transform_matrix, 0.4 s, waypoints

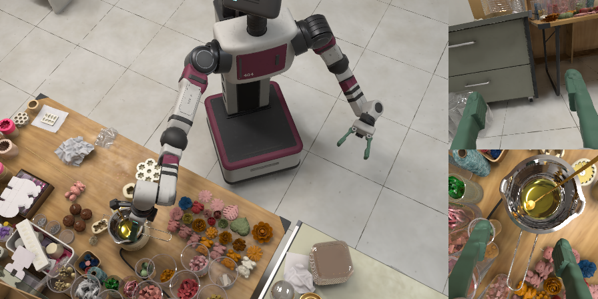R 532 -537 681, 5 -31 -95, -83 52 -21, 80. L 371 307 459, 71 -70 -7, -70 -71 9, 100. Camera 1061 -321 2018, -47 8 -88, 26 97 -5
right matrix: -0.554 -0.831 0.046 0.532 -0.800 0.516 -0.307 -0.537 0.231 -0.207 -0.951 0.681; gripper: 0.080
left matrix: 0.113 -0.697 0.708 0.371 0.016 -0.711 -0.703 0.307 0.993 0.091 -0.069 0.459; gripper: 0.100

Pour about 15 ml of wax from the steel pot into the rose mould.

right matrix: -0.531 -0.832 0.159 0.536 -0.846 0.532 -0.038 -0.526 -0.053 -0.154 -0.987 0.653; gripper: 0.052
